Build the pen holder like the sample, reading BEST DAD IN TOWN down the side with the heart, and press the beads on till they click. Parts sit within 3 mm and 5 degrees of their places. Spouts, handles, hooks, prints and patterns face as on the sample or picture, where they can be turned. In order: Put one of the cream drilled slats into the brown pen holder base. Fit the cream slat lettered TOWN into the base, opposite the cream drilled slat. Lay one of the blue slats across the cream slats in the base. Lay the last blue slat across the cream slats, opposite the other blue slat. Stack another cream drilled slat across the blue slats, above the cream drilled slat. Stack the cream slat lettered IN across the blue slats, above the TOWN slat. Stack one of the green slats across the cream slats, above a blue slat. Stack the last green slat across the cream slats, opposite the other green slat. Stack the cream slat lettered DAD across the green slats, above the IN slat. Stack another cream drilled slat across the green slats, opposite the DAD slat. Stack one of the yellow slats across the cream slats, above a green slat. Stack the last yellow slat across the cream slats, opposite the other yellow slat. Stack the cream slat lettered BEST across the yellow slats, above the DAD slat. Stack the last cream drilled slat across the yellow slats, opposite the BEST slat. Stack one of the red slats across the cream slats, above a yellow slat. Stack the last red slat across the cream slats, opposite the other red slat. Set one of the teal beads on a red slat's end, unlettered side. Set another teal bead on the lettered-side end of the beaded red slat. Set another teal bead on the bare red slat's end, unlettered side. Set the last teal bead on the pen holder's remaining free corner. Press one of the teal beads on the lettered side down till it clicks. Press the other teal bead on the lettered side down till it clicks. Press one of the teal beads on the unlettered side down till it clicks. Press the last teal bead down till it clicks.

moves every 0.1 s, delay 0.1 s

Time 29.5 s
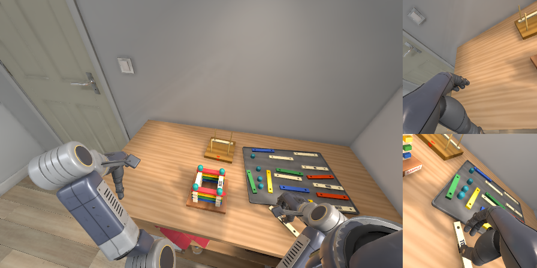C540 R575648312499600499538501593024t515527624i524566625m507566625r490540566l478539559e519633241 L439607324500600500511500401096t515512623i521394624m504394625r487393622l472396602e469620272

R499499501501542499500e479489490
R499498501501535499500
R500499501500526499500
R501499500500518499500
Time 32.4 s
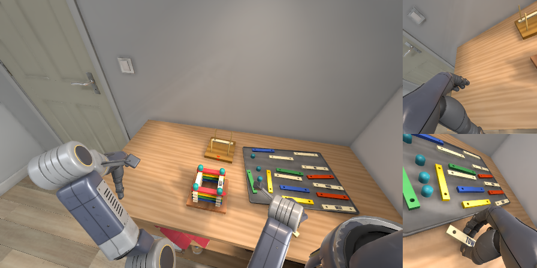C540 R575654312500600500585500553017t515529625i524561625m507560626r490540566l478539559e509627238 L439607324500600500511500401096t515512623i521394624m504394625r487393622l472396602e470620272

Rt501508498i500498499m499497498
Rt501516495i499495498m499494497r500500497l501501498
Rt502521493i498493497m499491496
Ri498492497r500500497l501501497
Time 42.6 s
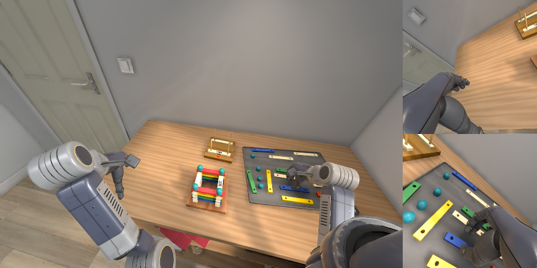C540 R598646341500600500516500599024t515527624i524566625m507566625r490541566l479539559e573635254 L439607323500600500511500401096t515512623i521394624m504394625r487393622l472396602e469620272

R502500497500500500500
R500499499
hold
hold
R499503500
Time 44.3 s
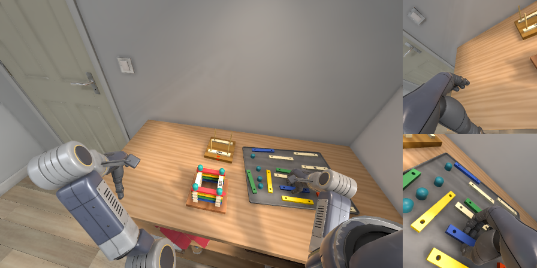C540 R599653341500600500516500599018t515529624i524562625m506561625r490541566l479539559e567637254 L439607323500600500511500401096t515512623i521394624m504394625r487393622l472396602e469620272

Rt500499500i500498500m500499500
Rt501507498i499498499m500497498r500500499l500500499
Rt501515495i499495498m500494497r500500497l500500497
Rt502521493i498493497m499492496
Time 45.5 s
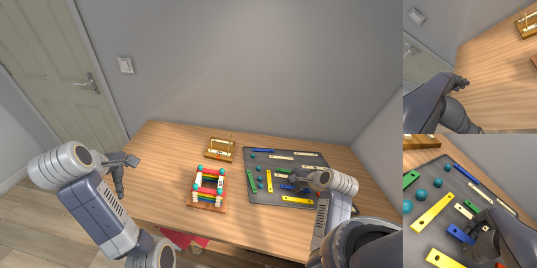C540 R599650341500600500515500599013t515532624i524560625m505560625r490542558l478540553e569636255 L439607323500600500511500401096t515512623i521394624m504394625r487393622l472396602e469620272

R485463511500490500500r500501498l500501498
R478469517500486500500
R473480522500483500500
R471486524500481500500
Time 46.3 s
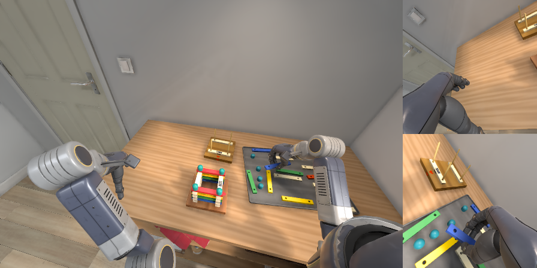C540 R578632360501600500468500595013t515532624i524560625m505560625r490542556l478541551e587624273 L439607323500600500511500401096t515512623i521394624m504394625r487393622l472396602e469620272

R471487523500481501500
R471487524501482501500
R471486524501482500500
R471486523501481500500
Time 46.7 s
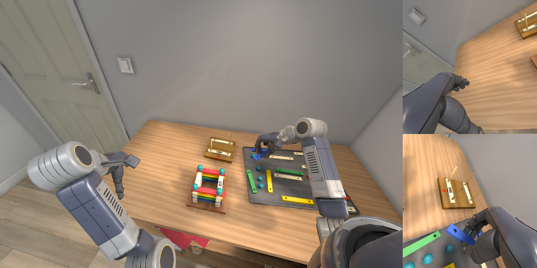C540 R566626371500600500442500582013t515532624i524560625m505560625r490542556l478541551e590615287 L439607323500600500511500401096t515512623i521394624m504394625r487393622l472396602e469620272

R471486523500481500500
R471488524500482500500t500517494m500491496r500501500
R471489524501482500500
R472491523501482501500
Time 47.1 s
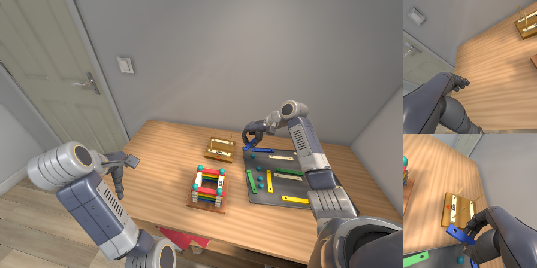C540 R553621382500600500422501562013t515532624i524560625m506560625r490543556l478541551e587604301 L439607323500600500511500401096t515512623i521394624m504394625r487393622l472396602e469620272

R472493523500481500500
R471496523500481500500
R472498523501483500500
R478499517501487500500
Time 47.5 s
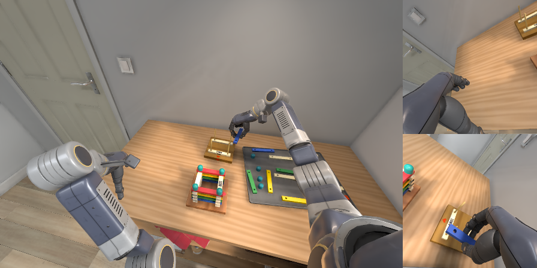C540 R541620393500600499408500538013t515532624i524560624m506560625r490543556l478541551e577592314 L439607323500600500511500401096t515512623i521394624m504394625r487393622l472396602e469620272

R485499511501491500500
R493499504501495500500
R498499500
hold
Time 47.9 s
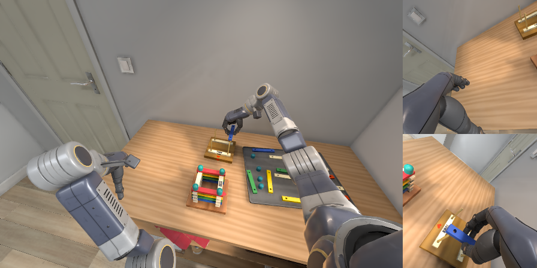C540 R538620396500600500404500529013t515532624i524560624m506560625r490543556l478541551e573588318 L439607323500600500511500401096t515512623i521394624m504394625r487393622l472396602e469620272

hold
hold
hold
R499505499500499500500
R499511499
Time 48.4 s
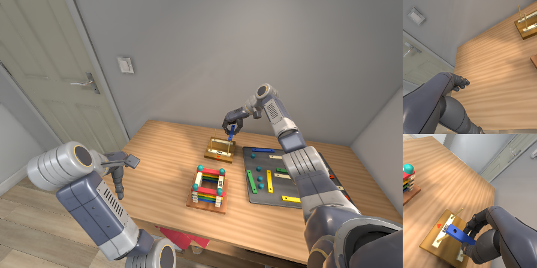C540 R538621396500600500404500529013t515532624i524560624m506560625r490543556l478541551e572588318 L439607323500600500511500401096t515512623i521394624m504394625r487393622l472396602e469620272

R499512499
R499510499
R499507498
R499505498
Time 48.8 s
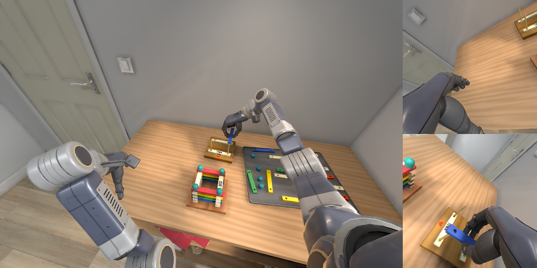C540 R537626396500600500404500529013t515532624i524560624m506560625r490543556l478541551e572590318 L439607323500600500511500401096t515512623i521394624m504394625r487393622l472396602e469620272

R500504499
R500504499
R499503498
hold
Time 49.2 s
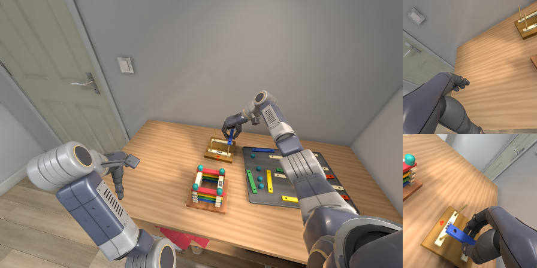C540 R537628396500600500404500529013t515532624i524560624m506560625r490543556l478541551e572591318 L439607323500600500511500401096t515512623i521394624m504394625r487393622l472396602e469620272

hold
hold
R500505498e501498502
R500513499
R500523499
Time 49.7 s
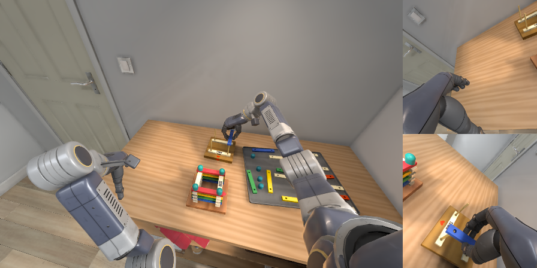C540 R538630396500600500404500529013t515532624i524560624m506560625r490543556l478541551e572591317 L439607323500600500511500401096t515512623i521394624m504394625r487393622l472396602e469620272

R499530498
R499530498
R499527498
R499519499
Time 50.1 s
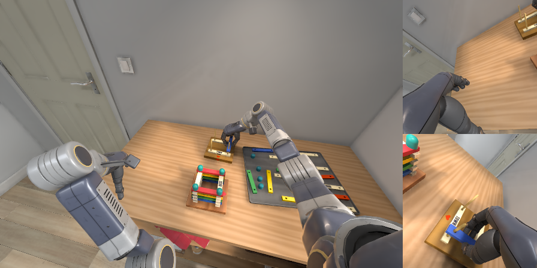C540 R538642396500600500404500529013t515532624i524560624m506560625r490543556l478541551e570596316 L439607323500600500511500401096t515512623i521394624m504394625r487393622l472396602e469620271

R499510499t501513496i499494498m500493497
R500503499t500504499i500498499m500498499
Rt500499500i500501500m500501500
Rt500498500i500502500m500502500
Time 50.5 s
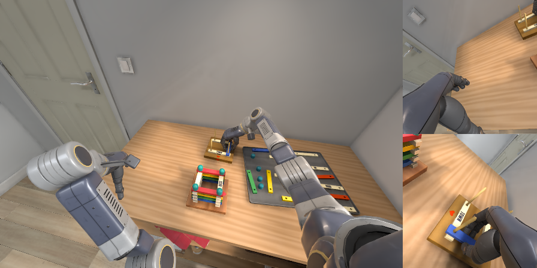C540 R538647396500600500404500529015t515531624i524560624m506560625r490543556l478541551e569597316 L439607323500600500511500401096t515512623i521394624m504394625r487393622l472396602e469620272

R499499498t500497500i500503500m500503500
Rt500498500
Rt500499500m500503500r500499501l500500501
Ri500502500m500503500r500498503l500499503
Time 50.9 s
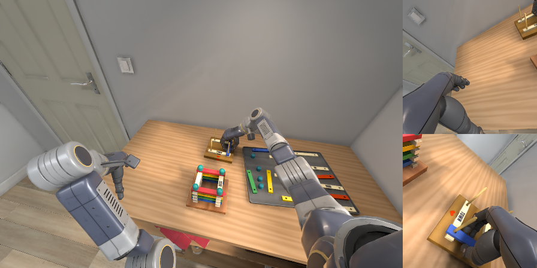C540 R537647396500600500404500529021t514528624i524564624m506563625r490543556l478541551e569597316 L439607323500600500511500401096t515512623i521394624m504394625r487393622l472396602e469620272

Rr500497504l501497504
Ri500502501r500499506l501498505
Rt500499501r500499504l501500503
Rl500500502
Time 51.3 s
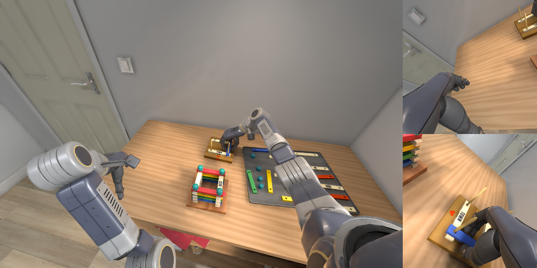C540 R537647396500600500404500529023t514528624i524566625m506566625r490540562l479539556e569597316 L439607323500600500511500401096t515512623i521394624m504394625r487393622l472396602e469620272

Rr500500502l500500502
R500497499t501500500r500500502
R500490499r500500502l500500502
R499480498r500500502
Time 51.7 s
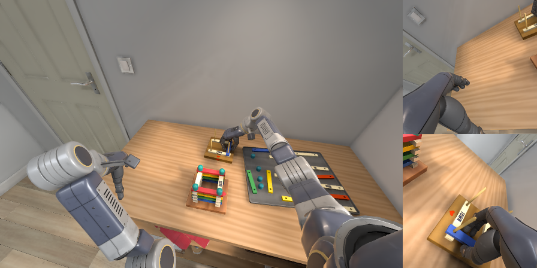C540 R538645396500600500404500529024t515527625i524566625m506566625r490540565l478539558e569596316 L439607323500600500511500401096t515512623i521394624m504394625r487393622l472396602e469620272

R499465498
R501455499500501500500
R507457499500506500500e511486502
R513468499500512500500e515494497
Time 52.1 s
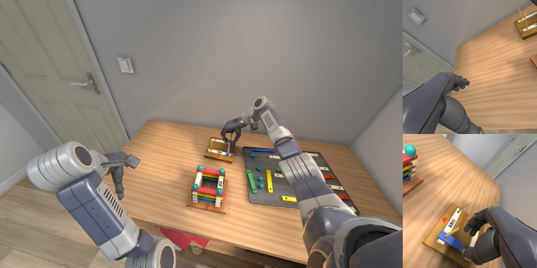C540 R539629396500600500405500532024t515527625i524566625m506566625r490540566l478539559e573592316 L439607323500600500511500401096t515512623i521394624m504394625r487393622l472396602e469620271

R518486500500516500500e515504492
R520501501500518500500e513511489
R521509501500519500500e512514487
R521511501500519500500
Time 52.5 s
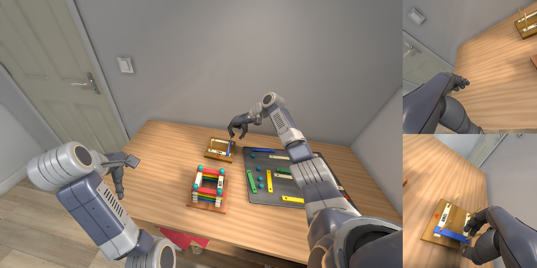C540 R547627397500600500417500556024t515527625i524566625m506566625r490540566l478539559e580596312 L439607323500600500511500401096t515512623i521394624m504394625r487393622l472396602e469620272

R521511500500519500500
R521511500500519500500
R521511501500519500500
R521511501500519500500
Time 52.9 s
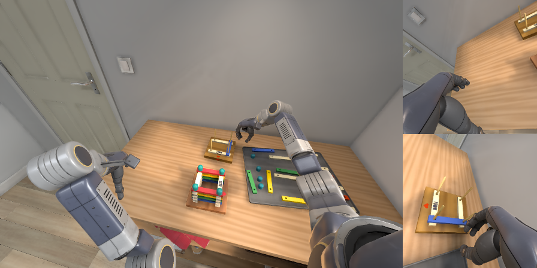C540 R557632398500600500437500577024t515527625i524566625m506566625r490540566l478539559e583602306 L439607323500600500511500401096t515512623i521394624m504394625r487393622l472396602e469620272

R521511500500519499500
R520511500501519499500
R520511501501519500500
R521511501500519500500
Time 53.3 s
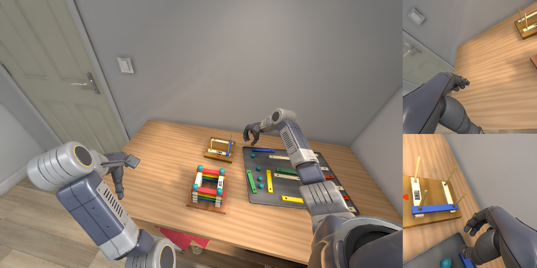C540 R566638398500600500462500592024t515527625i524566625m506566625r490540566l478539559e585607301 L439607323500600500511500401096t515512623i521394624m504394625r487393622l472396602e469620272

R521510501500519500500e504504493
R521511500500519500500
R521511500500519499500
R520510501500518499500
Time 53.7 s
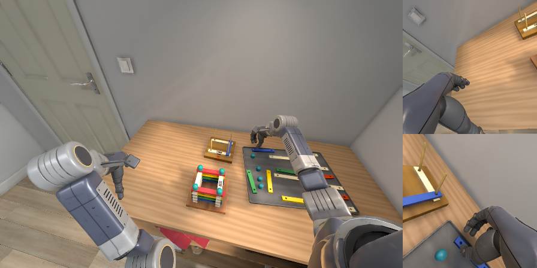C540 R576643399500600500490500599024t515527625i524566625m506566625r490540566l478539559e586609298 L439607323500600500511500401096t515512623i521394624m504394625r487393622l472396602e469620272

R517509501500515500500
R513507500500512500500
R506503499501507499500
R501499499
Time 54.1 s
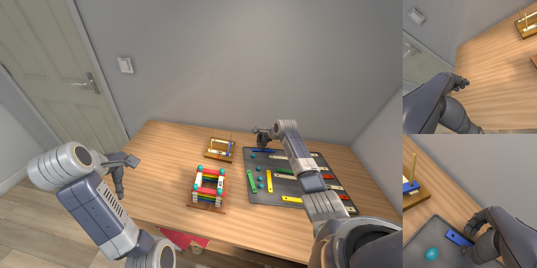C540 R582646400500600500508500600024t515527625i524566625m506566625r490540566l478539559e585610297 L439607323500600500511500401096t515512623i521394624m504394625r487393622l472396602e469620272

hold
hold
R506503497
R512507496
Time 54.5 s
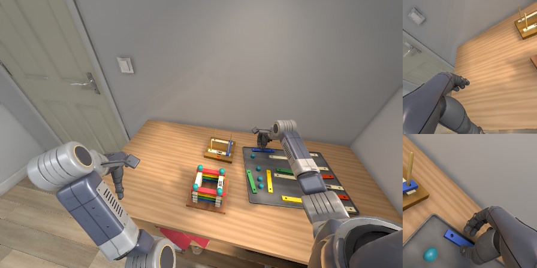C540 R583647399500600500508500600024t515527625i524566625m506566625r490540566l478539559e585611296 L439607323500600500511500401096t515512623i521394624m504394625r487393622l472396602e469620272

R512510496
R508510497500499500500
R503507496
R500503496500500500500
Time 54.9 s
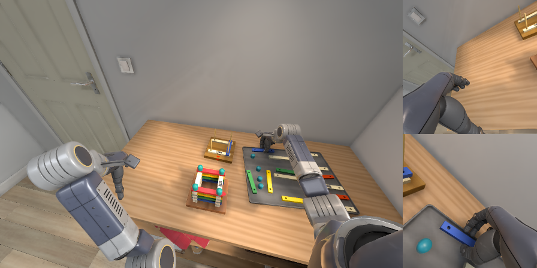C540 R587651398500600500507500600024t515527625i524566625m506566625r490540566l478539559e586612295 L439607323500600500511500401096t515512623i521394624m504394625r487393622l472396602e469620272

R499501494
R498502492
R498501490
R499500490
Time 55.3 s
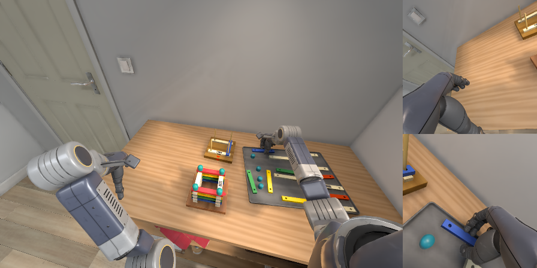C540 R587651396500600501507499600024t515527625i524566626m506566625r490540566l478539559e586614293 L439607323500600500511500401096t515512623i521394624m504394625r487393622l472396602e469620272

R499500493i499500500m500500501
hold
R499500498
hold
hold
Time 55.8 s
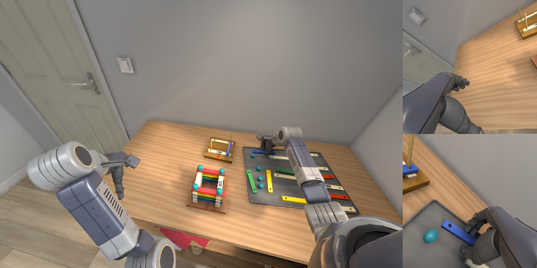C540 R587651394500600500507500600025t515527625i523567626m506566625r490540566l478539559e586615292 L439607323500600500511500401096t515512623i521394624m504394625r487393622l472396602e469620272

R498498499
R495496500i501500500
R490495503
R487497505
R489501504
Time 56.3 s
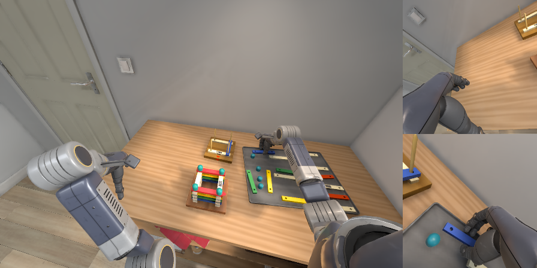C540 R583650396500600500507500600024t515527625i524567626m506566626r490540566l478539559e585614293 L439607323500600500511500401096t515512623i521394624m504394625r487393622l472396602e469620272

R493504502
R497506500
R499507499
hold
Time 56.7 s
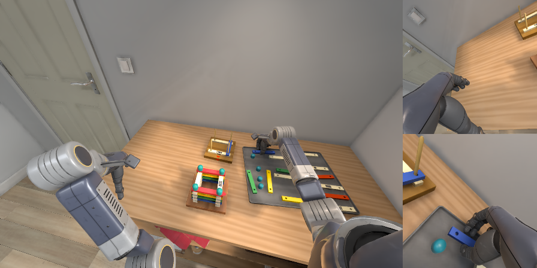C540 R582653397500600500507500600024t515527625i524567626m506565625r490540566l478539559e584614294 L439607323500600500511500401096t515512623i521394624m504394625r487393622l472396602e469620272

Rm500502500
Rt500505500i500495500m500497500
Ri500494500m500496501
Rt500505500i500494500
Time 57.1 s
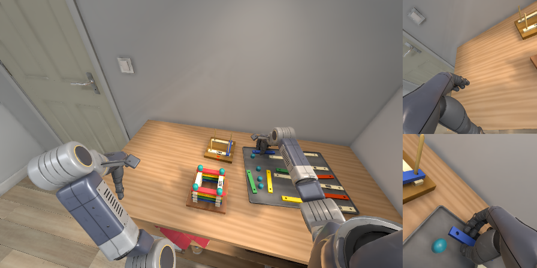C540 R582653397500600500507500600018t515530625i524563626m506562625r490540566l478539559e584615294 L439607323500600500511500401096t515512623i521394624m504394625r487393622l472396602e469620272

Rt500506500i500495500m500496500
Rt500506498i499497499m500498498
Rt501513496i498495498m500495497r500500498l501500498
R500501499t502520493i498492497m500492496r500500497
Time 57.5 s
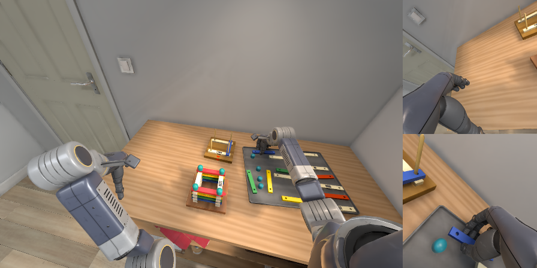C540 R582653397500600500507500600015t515531625i524560626m506561625r490540565l478539559e584615294 L439607323500600500511500401096t515512623i521394624m504394625r487393622l472396602e469620272

Rt502520493i498491497l501501497
Rt502520493i499490496m499490496r500500497
Rr500500497l501500498
Rr500500497l500500498
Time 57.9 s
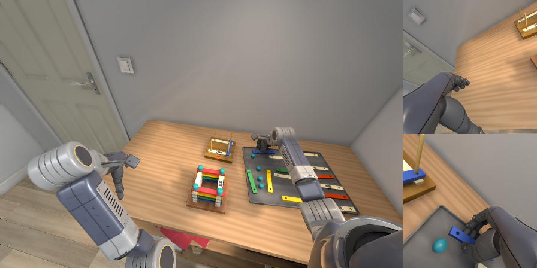C540 R582653397500600500507500600013t515533624i524560625m506560625r490540562l479540556e584615294 L439607323500600500511500401096t515512623i521394624m504394625r487393622l472396602e469620272

Ri498490497r500500497l500500498
hold
R500499499r500501497l500501498
R500492499
